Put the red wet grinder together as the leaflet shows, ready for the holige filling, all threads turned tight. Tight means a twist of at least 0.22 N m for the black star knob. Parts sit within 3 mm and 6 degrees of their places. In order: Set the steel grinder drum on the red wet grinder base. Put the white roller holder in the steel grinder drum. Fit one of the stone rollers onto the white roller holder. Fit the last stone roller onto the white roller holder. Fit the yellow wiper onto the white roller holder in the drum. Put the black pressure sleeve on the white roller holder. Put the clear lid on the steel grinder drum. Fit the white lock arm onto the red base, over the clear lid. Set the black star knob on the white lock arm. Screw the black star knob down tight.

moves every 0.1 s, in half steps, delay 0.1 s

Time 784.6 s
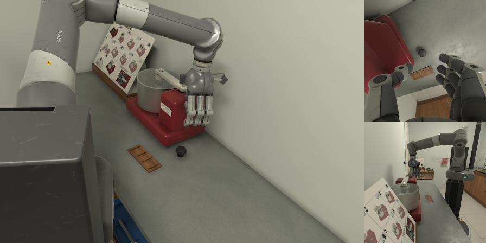C535 R521628437496600495512496401061t500456676i530541678m500541678r470541678e427545425

R486572504499552498500e485584530
R485560507500542500500e486566520
R486548508500534500500
R490538506500526500500
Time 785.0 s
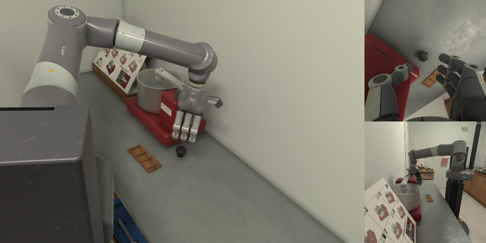C535 R518642437494600496477495403061t500456676i530541678m500541678r470541678e425558429

R493530504500516500500
R498516501
R500504500500502500500
hold
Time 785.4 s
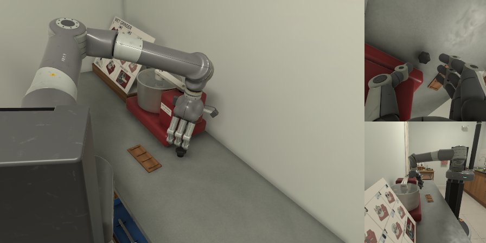C535 R516649438493600497464495407061t500456676i530541678m500541678r470541678e424565431

hold
hold
R500520500
R500540500
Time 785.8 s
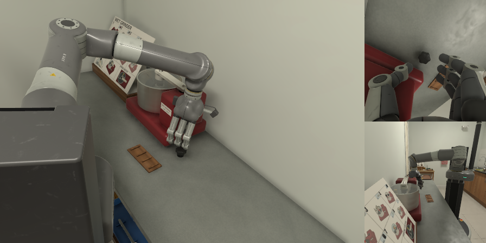C535 R516649438493600497463495407061t500456676i530541678m500541678r470541678e424565431

R502546499
R500544500
R500538500
R500532500
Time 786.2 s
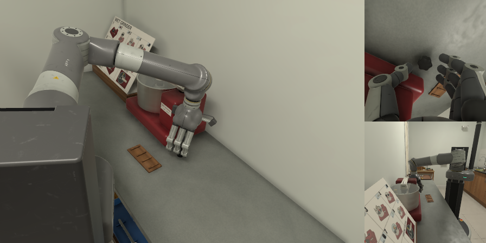C535 R516660438493600497463495407061t500456676i530541678m500541678r470541678e424573432

R500524500
R499518498
hold
hold
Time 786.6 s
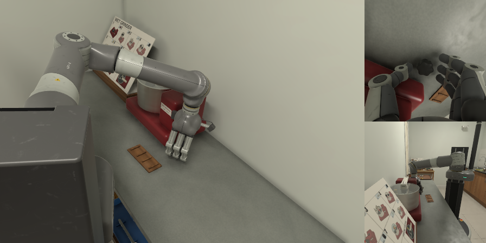C535 R516664438493600497463495407061t500456676i530541678m500541678r470541678e425575433

hold
R500500500t500508500i500492500m500492501r500491500
Rt500512500i500488500m500489501r500488500
Rt500512500i500488500m500488500r500488500
Rt500504499i500498499m500498499r500498499
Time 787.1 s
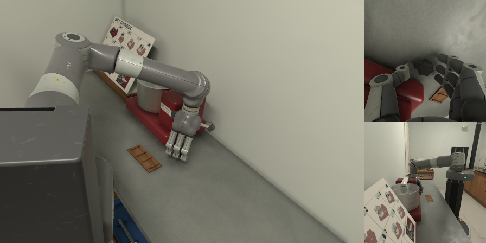C535 R516664438493600497463495407046t500464676i530533678m500533678r470533678e425575433

Rt500513496i500494498m500493498r500493498
Rt500523492i500489497m500488497r500488497
Rt500529489i500484496m500483496r500484496
Rt500524491i500488497m500481495
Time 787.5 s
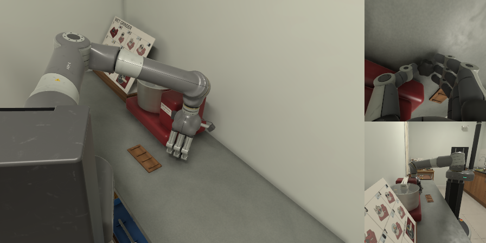C535 R516664438493600497463495407037t500473674i530524676m500534678r470523676e425575433

Rt500518494i500493499
Rt500512497i500499501m500478495r500499501
Rt500506499i500503502m500481496r500504502
Rt500502500i500505502m500483497r500506503
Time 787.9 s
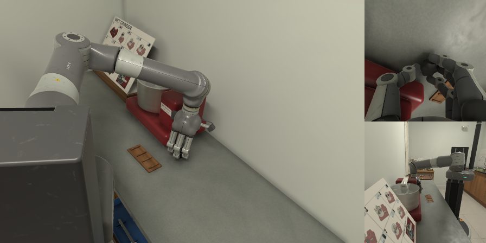C535 R516664438493600497463495407037t500477673i530517675m500537679r470515674e425575433

Rt500500501i500507502m500485497r500506502
R502486499t500498501i500506502m500488498r500506502
R503460498t500499500i500505501r500505501e503478498
R507432496m500492498e506458494
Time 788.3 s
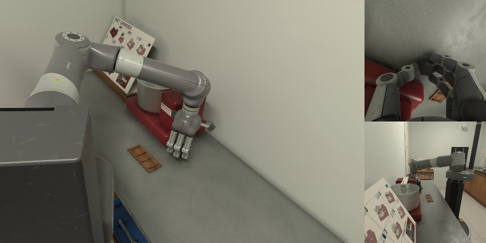C535 R517662438493600497463495407038t500471676i530523677m500533679r470522677e425573433

R512412493t500501499r500503500e511440491
R514398496i500502500e513430487
R513390502t500504499i500500501m500493498r500500501e514428485
R508396509498494501500t500508498i500498500m500492498r500498500
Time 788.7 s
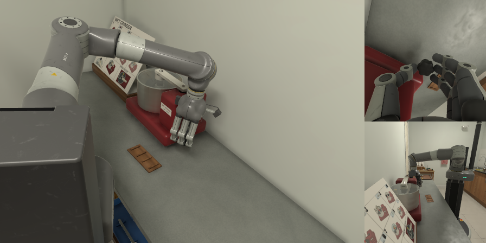C535 R519641437494600497463495407039t500469676i530526677m500531678r470525677e426558430

R504410514498486501500t500511497i500496499m500490498r500496499
R500424519500474500500
R496436524501456502500t500508498i500499499m500491498r500499499
R493444527501444502500t500505499i500501500m500491498r500501500
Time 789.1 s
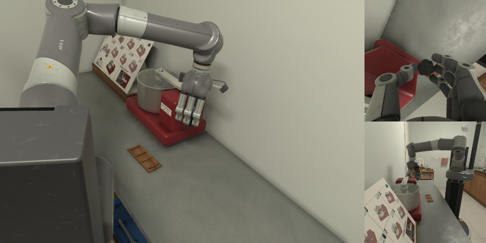C535 R520624440494600496474495404037t500471676i530523677m500531679r470522677e427547426

R491450528500438500500t500504499m500492498
R489452532500436500500t500503499i500502501r500502501
R485456537500436500500e501458474
R483460538500436500500
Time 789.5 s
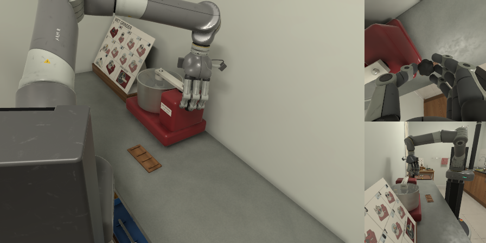C535 R518610448496600494526495404038t500470676i530524677m500531679r470524677e428532418

R483464541500436500500m500492498
R482464544500436500500
R480468545500436500500t500505499
R478472546500436500500m500492498
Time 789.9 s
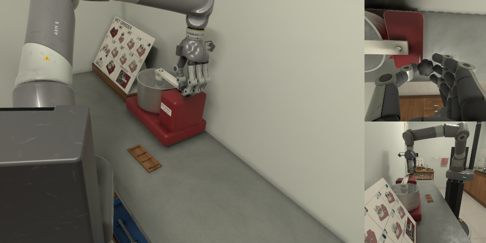C535 R514602457500600492570495429038t500470676i530525678m500531679r470524678e429524412

R478474548503438501500
R476478549503438501500e509484488
R476480549500436500500e509490492
R474484550500436500500e512490493
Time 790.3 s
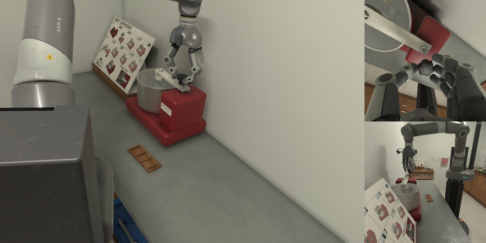C535 R509597468503600494596495471038t500470676i530525678m500531679r470524678e431520409

R474486550500436500500e513490495
R476486549503436501500e512492497
R477490551503436501500t500504499e513496499
R475492552500436500500
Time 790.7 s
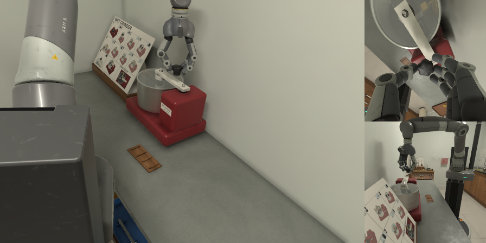C535 R503594479506600496598495521038t500470676i530525678m500531679r470524678e434519408

R473494551500436500500
R473496551503436501500
R474496550503436501500
R476496549500438500500
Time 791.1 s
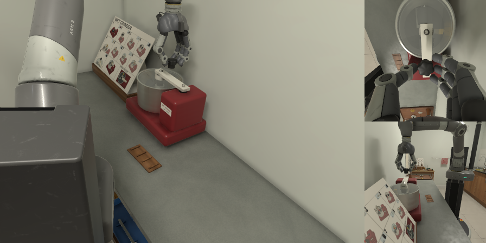C535 R497593491507600500575495565038t500470676i530525678m500531679r470524678e438520409

R477498547500442500500
R478500541503450501500
R485500533502458499500
R488502526500466500500
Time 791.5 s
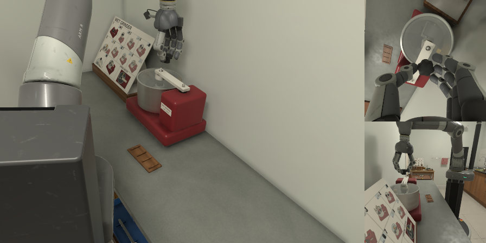C535 R493592500507600502545495589038t500470676i530525678m500531679r470524678e441522411

R491508520501476502500
R496508512501486502500
hold
hold
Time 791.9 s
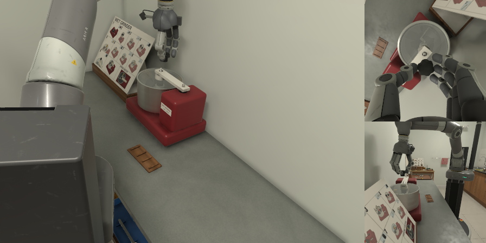C535 R491594504506600503527495596038t500470676i530525678m500531679r470524678e443524413

hold
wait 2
R494514501
R487526501
R485530502501500502500
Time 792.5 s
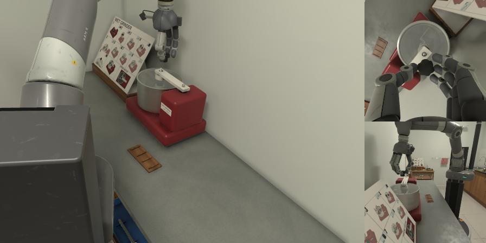C535 R490596505505600504527495596038t500470676i530525678m500531679r470524678e442524413

R489526502
R496520498
R497516499e490506503
R500514500
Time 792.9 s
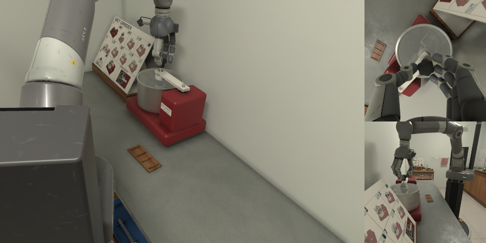C535 R488601505505600504527495596038t500470676i530525678m500531679r470524678e441524414

R500514500
R502510499
R500510500
R500506500
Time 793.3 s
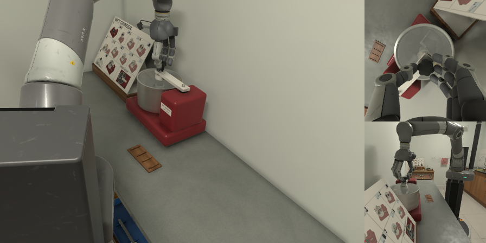C535 R488604505505600504527495596038t500470676i530525678m500531679r470524678e440525414

R500502500
Rt500505499
Rm500492498
R500502500500502500500
R498502501500518500500
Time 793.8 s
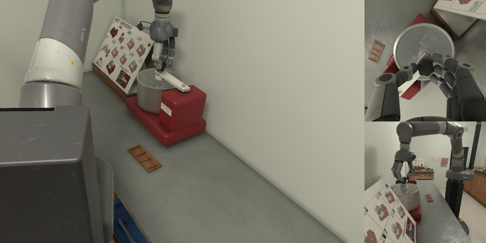C535 R488604505505600504527495596038t500469676i530525678m500531678r470524678e440525414

R498502501500542500500
R498502501498574501500
R499502503499598503500
R499502503499610503500
